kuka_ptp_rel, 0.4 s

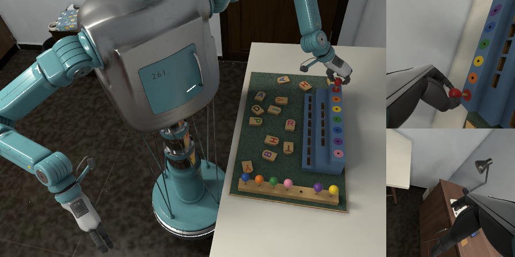R joints -30 69 19 126 48 -57 33, 367 -406 237, 0 0 -100, 100 0 0, 96, tips 15 -12 123, 21 106 124, 4 106 125. L joints 59 95 -105 108 13 -45 83, 296 600 147, -13 32 -94, -91 -41 -2, 14, tips 15 -27 124, 15 -67 125, 6 -45 63. Torso joints 465. Camera 861 -284 1086, -58 25 -77, 52 84 -12

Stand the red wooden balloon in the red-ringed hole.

R: PTP_REL {A1 0.06, A2 0.04, A3 -0.08, A4 -0.08, A5 0.03, A6 0.05, A7 -0.01}
L: PTP_REL {A1 1.00, A2 3.19, A3 3.45, A4 6.38, A5 3.46, A6 -3.09, A7 -5.80}
L: GRIP(20.6)
L: SET_thumb({thumb_x -0.2, thumb_y 6.0, thumb_z 0.2})
L: SET_index({index_x -0.2, index_y -5.1, index_z 0.2})
L: SET_middle({middle_x 0.0, middle_y 0.1, middle_z 1.0})
